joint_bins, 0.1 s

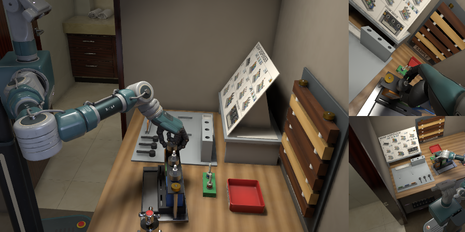R joints 108 75 -103 113 67 -69 54, 533 -316 153, -1 0 -100, 98 -19 -1, 34, tips 18 27 123, 25 76 126, 7 75 125, -9 40 60, -21 39 54. Torso joints 655. Base. Camera 358 -1203 750, 18 86 -47, 98 -19 2

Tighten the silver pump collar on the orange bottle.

125 131 131 119 153 140 78 85 128 128 128 128 128 128 128 128 128 128 128 128 128 128 128 128 128 128 128
